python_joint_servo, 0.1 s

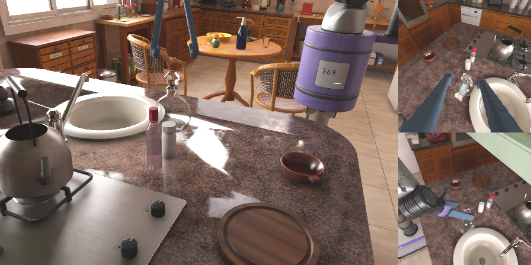R joints 65 43 96 45 54 -118, 546 -566 286, 51 26 -82, 38 -92 -6, 110. Torso joints 382. Camera 1575 -100 551, -84 -29 -46, -35 94 5
arm.servo_j([1.143, 0.744, 1.667, 0.791, 0.939, -2.067])
arm.gripper.move(0.110)
torso.move(0.382)

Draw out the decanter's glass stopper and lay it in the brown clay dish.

arm.servo_j([1.192, 0.793, 1.681, 0.917, 0.971, -2.276])
